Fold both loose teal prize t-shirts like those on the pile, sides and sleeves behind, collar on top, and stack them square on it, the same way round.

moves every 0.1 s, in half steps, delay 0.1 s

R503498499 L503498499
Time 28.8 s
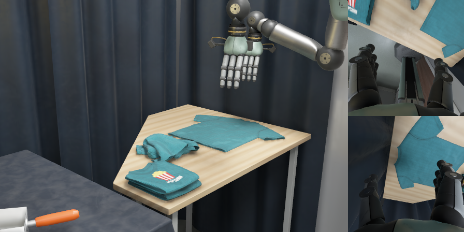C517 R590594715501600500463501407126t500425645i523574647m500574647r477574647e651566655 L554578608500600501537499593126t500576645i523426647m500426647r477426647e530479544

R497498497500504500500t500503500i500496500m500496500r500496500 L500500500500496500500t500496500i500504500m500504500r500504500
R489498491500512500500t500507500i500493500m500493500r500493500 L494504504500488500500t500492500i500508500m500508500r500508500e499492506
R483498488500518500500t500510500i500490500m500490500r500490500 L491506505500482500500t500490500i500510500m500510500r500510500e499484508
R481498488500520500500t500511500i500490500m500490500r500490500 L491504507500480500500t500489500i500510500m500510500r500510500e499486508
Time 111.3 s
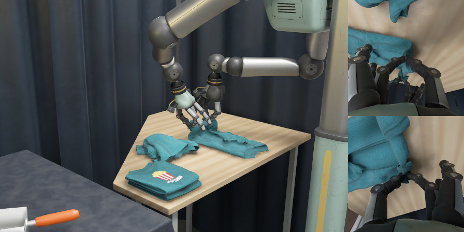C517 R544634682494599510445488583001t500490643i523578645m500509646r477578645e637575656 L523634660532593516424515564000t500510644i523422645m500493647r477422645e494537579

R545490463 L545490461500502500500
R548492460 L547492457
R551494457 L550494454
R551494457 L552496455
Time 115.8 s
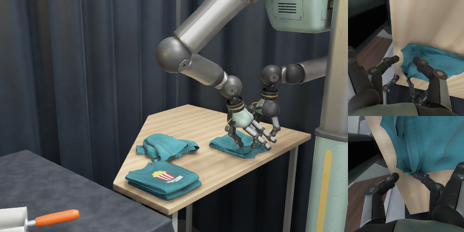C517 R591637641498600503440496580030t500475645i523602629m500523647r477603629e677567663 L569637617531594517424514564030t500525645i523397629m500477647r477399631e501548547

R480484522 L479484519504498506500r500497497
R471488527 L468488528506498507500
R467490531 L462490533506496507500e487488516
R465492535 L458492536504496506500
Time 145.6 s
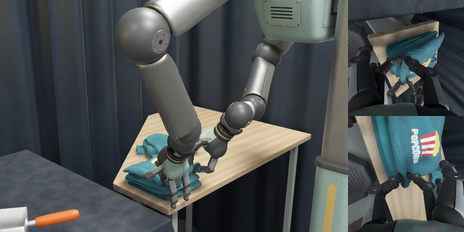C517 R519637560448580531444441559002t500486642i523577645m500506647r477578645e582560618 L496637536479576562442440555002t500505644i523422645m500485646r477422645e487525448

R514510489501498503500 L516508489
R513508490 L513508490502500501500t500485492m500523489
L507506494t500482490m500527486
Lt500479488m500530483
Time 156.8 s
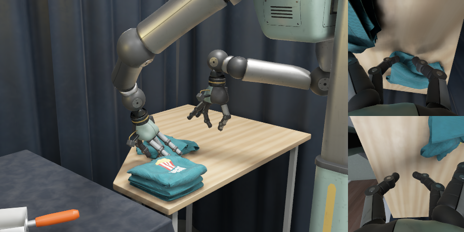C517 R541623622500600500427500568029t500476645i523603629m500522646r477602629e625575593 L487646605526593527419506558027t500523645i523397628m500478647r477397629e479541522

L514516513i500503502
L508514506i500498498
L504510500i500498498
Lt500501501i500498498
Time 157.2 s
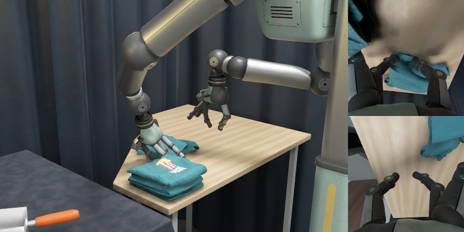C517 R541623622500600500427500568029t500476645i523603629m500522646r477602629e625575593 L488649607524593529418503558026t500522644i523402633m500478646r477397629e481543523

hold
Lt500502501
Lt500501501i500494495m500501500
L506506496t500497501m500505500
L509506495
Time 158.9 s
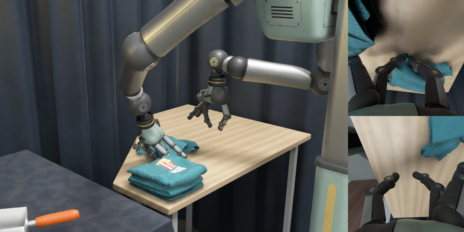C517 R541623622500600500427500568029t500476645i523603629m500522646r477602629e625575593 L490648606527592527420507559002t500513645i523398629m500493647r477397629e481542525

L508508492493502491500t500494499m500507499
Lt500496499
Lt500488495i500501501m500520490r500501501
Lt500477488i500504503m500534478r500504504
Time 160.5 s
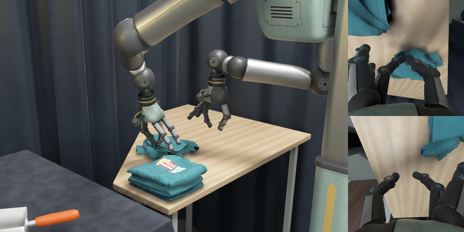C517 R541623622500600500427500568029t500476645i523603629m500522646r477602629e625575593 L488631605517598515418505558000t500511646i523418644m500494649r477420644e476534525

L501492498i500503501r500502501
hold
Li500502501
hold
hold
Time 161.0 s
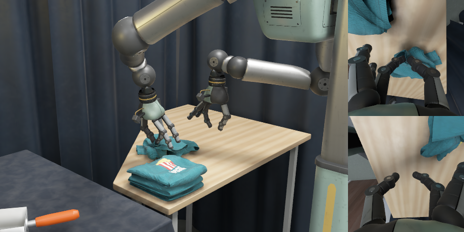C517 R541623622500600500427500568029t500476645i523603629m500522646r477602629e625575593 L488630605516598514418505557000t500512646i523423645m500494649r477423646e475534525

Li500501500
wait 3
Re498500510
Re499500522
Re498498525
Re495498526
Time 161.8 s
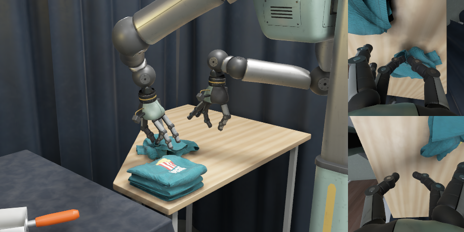C517 R541623622500600500427500568029t500476645i523603629m500522646r477602629e626575597 L488630605516598514418505557000t500512646i523422645m500494649r477423646e475534525

Re494498528
R503498499e494496528
R507498503502500501500e501496518 L504484500502500501500
R513498506501500503500e509500504 L506466501506500502500
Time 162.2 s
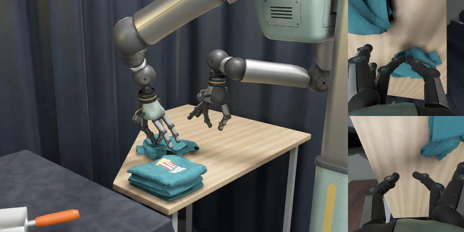C517 R541623622500600500427500568029t500476645i523603629m500522646r477602629e626575602 L488630605516598514418505557000t500512646i523422645m500494649r477423646e475533525

R519498506502500505500e517500496 L509454500507500503500
R521496507e520500494 L513448501508502501500
R522496510503500503500 L512446503510502502500
R523498512502500505500 L513440506511502505500
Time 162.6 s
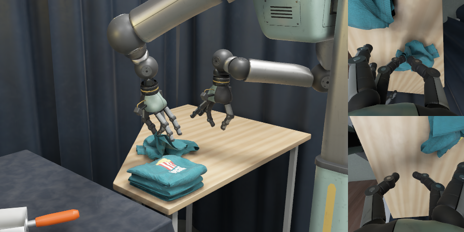C517 R545622624497600501427497568029t500476645i523603629m500522646r477602629e630575601 L489620605514597520419500558000t500512646i523422645m500494648r477423646e471531519

R525496513502500505500 L515434506511502505500
R528498512504500506500 L517430507512502503500
R529498513503500508500 L518426510512502503500
R531496514503502508500 L519424511512502503500e486472492
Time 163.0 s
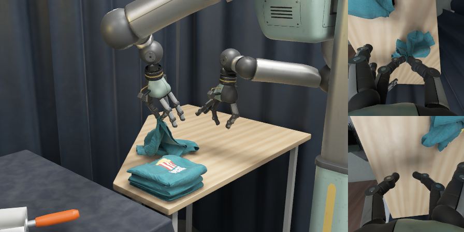C517 R550622627492600503427492568029t500476645i523603629m500522646r477602629e637574596 L492605607512595528419493559000t500512646i523422645m500494648r477423646e468526515

R531496514504500506500 L520420513512502503500
R532496516504500506500 L521418516512504503500e485464504
R532498516503500508500 L524418519510504502500e483452514
R530498515503500508500 L524422521508502501500e483446519
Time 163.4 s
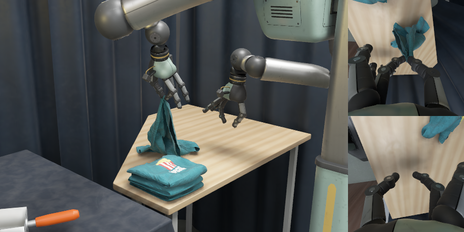C517 R556621630487599505428487568029t500476645i523603629m500522646r477602629e642574587 L497587611510592537421485559000t500512646i523422645m500494648r477423646e465518515

R529496513504500506500 L523426523510502502500e486446518
R529496513504500506500 L523428523510504502500e491454520
R527498514504500506500 L524434521508504501500e495460522
R523498512504500506500 L522440520508502501500e497456523
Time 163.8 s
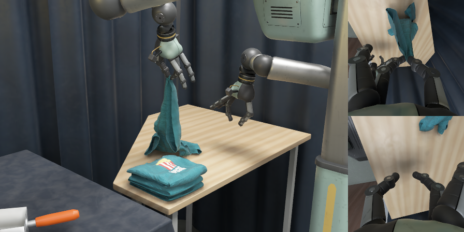C517 R562621634481598508429481568029t500476645i523603629m500522646r477602629e642572575 L501571616510590543422480560000t500511646i523422645m500494648r477423646e462507520

R522498510502500505500 L520446520506502501500e496454520
R522498510503502503500 L518450519506502501500
R520498509503500503500 L518456519506502502500
R518498508503500503500 L516458518506502502500
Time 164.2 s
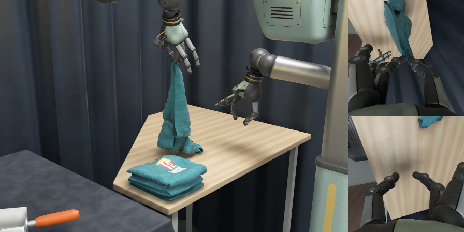C517 R567620636478597510430477567029t500476645i523603629m500522646r477602629e637571565 L505560620510588547423476560000t500511646i523422645m500494648r477423646e462500524

R514498504 L512470512
hold
R503500499500500500500
hold
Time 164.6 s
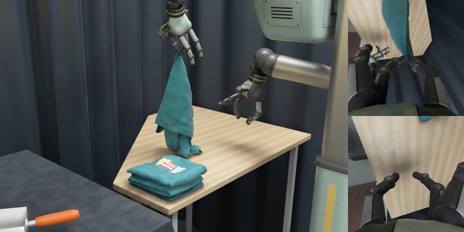C517 R569620637476597510430476567029t500476645i523603629m500522646r477602629e636570562 L507555622509587549424475560000t500511646i523422645m500494648r477423646e462498526

hold
L501498498
hold
R501498498
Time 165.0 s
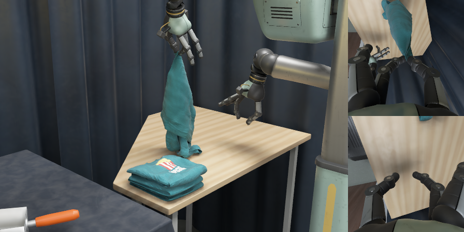C517 R569620637476597510430476567029t500476645i523603629m500522646r477602629e636570562 L507555622509587549424475560000t500511646i523422645m500494648r477423646e462498526

hold
hold
hold
hold
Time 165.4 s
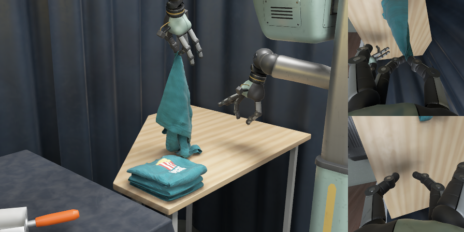C517 R569620637476597510430476567029t500476645i523603629m500522646r477602629e636570562 L507555622509587549424475560000t500511646i523422645m500494648r477423646e462498526

hold
hold
hold
hold
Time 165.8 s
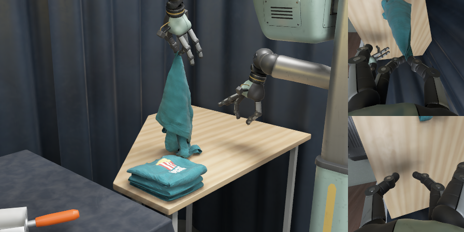C517 R569620637476597510430476567029t500476645i523603629m500522646r477602629e636570562 L507555622509587549424475560000t500511646i523422645m500494648r477423646e462498526

hold
hold
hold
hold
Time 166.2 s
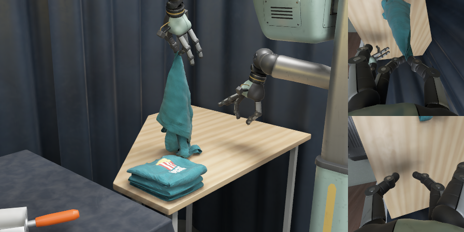C517 R569620637476597510430476567029t500476645i523603629m500522646r477602629e636570562 L507555622509587549424475560000t500511646i523422645m500494648r477423646e462498526

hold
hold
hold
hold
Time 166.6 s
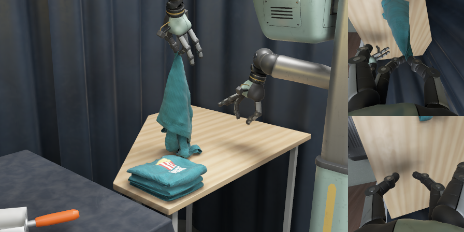C517 R569620637476597510430476567029t500476645i523603629m500522646r477602629e636570562 L507555622509587549424475560000t500511646i523422645m500494648r477423646e462498526

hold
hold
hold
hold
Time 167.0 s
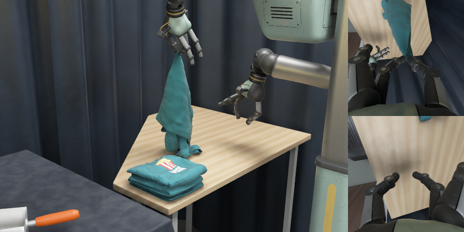C517 R569620637476597510430476567029t500476645i523603629m500522646r477602629e636570562 L507555622509587549424475560000t500511646i523422645m500494648r477423646e462498526

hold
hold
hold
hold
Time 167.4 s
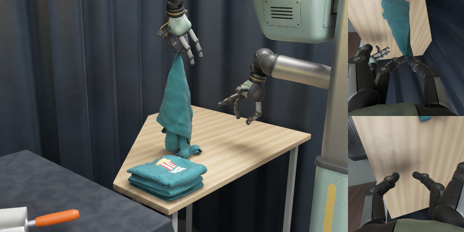C517 R569620637476597510430476567029t500476645i523603629m500522646r477602629e636570562 L507555622509587549424475560000t500511646i523422645m500494648r477423646e462498526

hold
Re493502512
Re494504519
Re498506521
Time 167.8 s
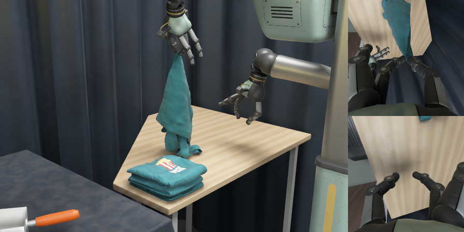C517 R569620637476597510430476567029t500476645i523603629m500522646r477602629e635570563 L507555622509587549424475560000t500511646i523422645m500494648r477423646e462498526

hold
hold
hold
B500498500
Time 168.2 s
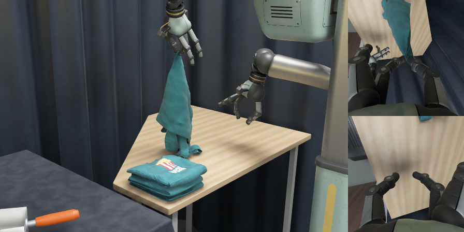C517 R569620637476597510430476567029t500476645i523603629m500522646r477602629e635571565 L507555622509587549424475560000t500511646i523422645m500494648r477423646e462498526

B502488500
B504472500
B506458501
L513500515499500502500 B508449500
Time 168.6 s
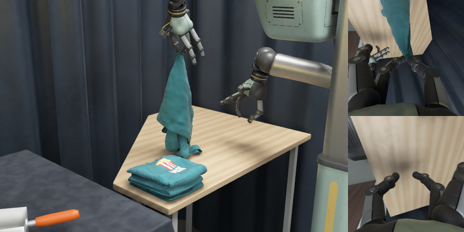C517 R574620645477597511430476567029t500476645i523603629m500522646r477602629e641571574 L512555630510587549424475560000t500511646i523422645m500494648r477423646e468498535

B508447500
B507450500
B506461500
B504475500
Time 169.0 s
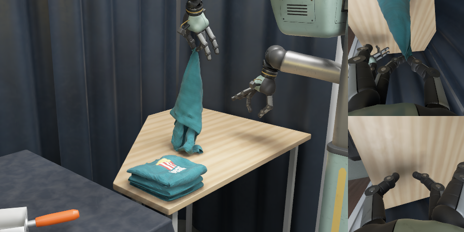C517 R587621666476597510430476567029t500476645i523603629m500522646r477602629e653571592 L526555651509587548424474560000t500511646i523422645m500494648r477423646e480498553

B502490500
hold
hold
L503498499
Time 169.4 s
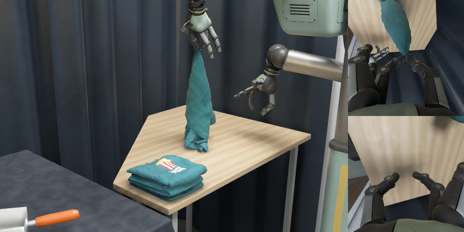C517 R587620666476597510430476567029t500476645i523603629m500522646r477602629e655571595 L525555651509587549424474560000t500511646i523422645m500494648r477423646e481498554

hold
hold
hold
hold
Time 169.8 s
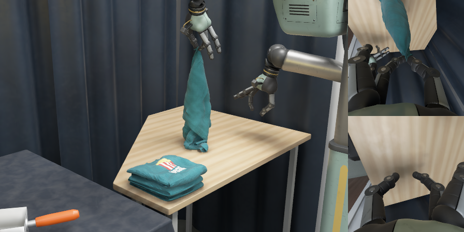C517 R588620667476597510430476567029t500476645i523603629m500522646r477602629e654571595 L526555652509587549424474560000t500511646i523422645m500494648r477423646e481498555

hold
hold
hold
hold
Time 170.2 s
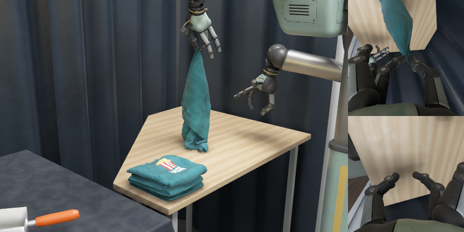C517 R588620666476597510430476567029t500476645i523603629m500522646r477602629e654571595 L526555652509587549424474560000t500511646i523422645m500494648r477423646e481498555

hold
L502494496500506504500
L501490494501514507500e496478494
L500490491502516510500e495468491
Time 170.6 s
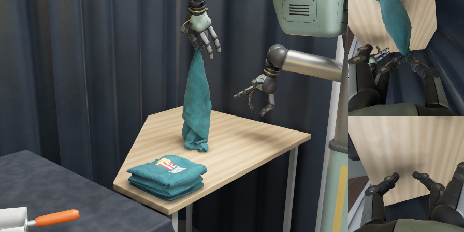C517 R588620667476597510430476567029t500476645i523603629m500522646r477602629e654571595 L526554652509587549428472563000t500511646i523422645m500494648r477423646e481496554

L500490491502516510500e497478492
Re498500504 L501488492500516509500e497486492
L500488491500518509500
L500488491502520510500
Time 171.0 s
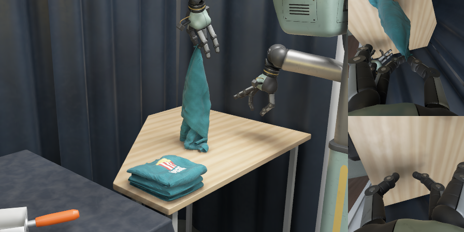C517 R588620666476597510430476567029t500476645i523603629m500522646r477602629e654571595 L525552650509587549439466572000t500511646i523422645m500494649r477423646e480491553

L500488491502520510500
L500488491502520512500
L500488491501522513500
L500488491503522514500
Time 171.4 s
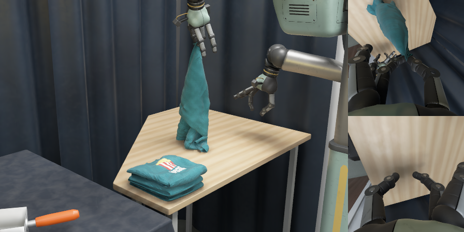C517 R588620666476597510430476567029t500476645i523603629m500522646r477602629e654571595 L525550648509587549455460580000t500511645i523422645m500494649r477423646e480489551

L500486491503524512500
L498486488503526514500
L498486488503526514500
L500486489503528514500
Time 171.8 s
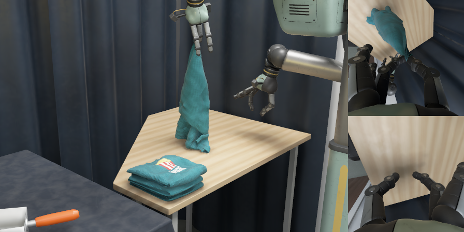C517 R588620666476597510430476567029t500476645i523603629m500522646r477602629e654571595 L524548646509587549475454585000t500511645i523422645m500494649r477423646e479487549

L500486491502528516500
L500486491504528517500
L502488490504530517500
L500486489504530517500
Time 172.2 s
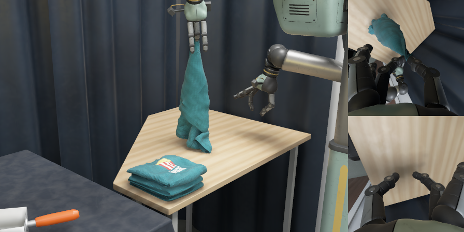C517 R588620666476597510430476567029t500476645i523603629m500522646r477602629e654571595 L524545644509587549500451587000t500511645i523422645m500494649r477423646e479485546

L500488491502530516500
L501488492502530516500
L504488491504530517500
L504488491504530517500e498484488
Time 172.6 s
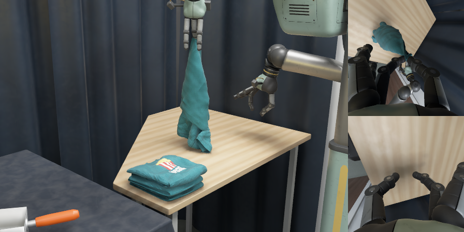C517 R588620666476597510430476567029t500476645i523603629m500522646r477602629e654571595 L523543642509587549527450583000t500511645i523422645m500494649r477423646e479483545

L504490491502528516500
L507492490502526516500
L507490490502528516500
L506490492503526514500
